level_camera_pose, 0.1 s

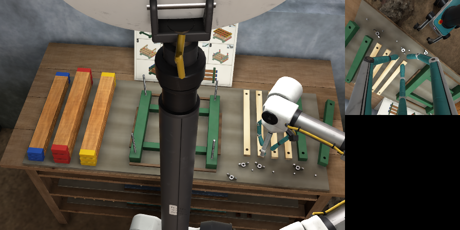R 305 1160 709, -1 100 0, -100 -1 0, 28, tips 0 -20 199, 18 10 200, -18 10 200. Base. Camera 1302, -1 81 59, 100 1 0
R576790427499600500400499500028t500500500i500500500m500500500 B500500500

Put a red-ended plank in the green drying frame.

R576787427500600500400500500028
